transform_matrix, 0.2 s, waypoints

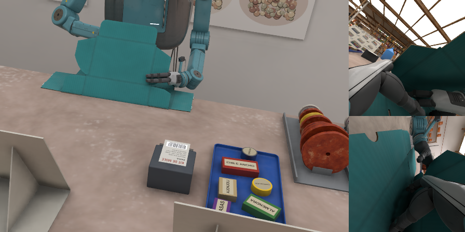R 482 -15 16, 67 -7 -74, 16 99 5, 96, tips 15 -11 123, 21 97 126, 4 106 126. L 458 94 70, 24 -97 -5, -91 -21 -36, 96, tips 15 12 123, 21 -98 126, 4 -106 126. Base. Camera 1910 324 747, -87 -6 -50, -14 98 12
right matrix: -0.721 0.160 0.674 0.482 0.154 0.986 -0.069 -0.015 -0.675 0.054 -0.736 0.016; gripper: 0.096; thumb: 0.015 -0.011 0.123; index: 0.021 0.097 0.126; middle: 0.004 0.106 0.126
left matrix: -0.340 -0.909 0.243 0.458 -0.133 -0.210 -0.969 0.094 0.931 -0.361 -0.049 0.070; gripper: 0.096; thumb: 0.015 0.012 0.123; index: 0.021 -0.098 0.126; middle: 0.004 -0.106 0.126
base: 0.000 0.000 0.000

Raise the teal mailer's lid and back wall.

right matrix: -0.728 0.172 0.663 0.483 0.154 0.984 -0.086 -0.019 -0.668 0.040 -0.743 0.008; gripper: 0.082; thumb: 0.020 -0.006 0.125; index: 0.022 0.092 0.127; middle: 0.005 0.106 0.126
left matrix: -0.262 -0.936 0.235 0.469 -0.124 -0.209 -0.970 0.094 0.957 -0.283 -0.061 0.079; index: 0.020 -0.096 0.126; middle: 0.004 -0.106 0.125
